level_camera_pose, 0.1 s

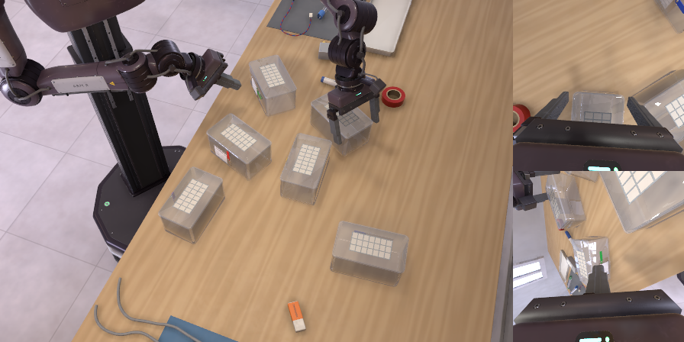R -90 923 938, 70 67 24, -63 74 -21, 0. L 212 959 810, 19 94 -29, -83 0 -55, 110. Camera 1032, -3 81 58, 100 4 0
R477731484570567524437574479000 L553740453519594471417500445110

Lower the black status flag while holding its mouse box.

R477731485571567524437575479001 L553740453519594471417500445078
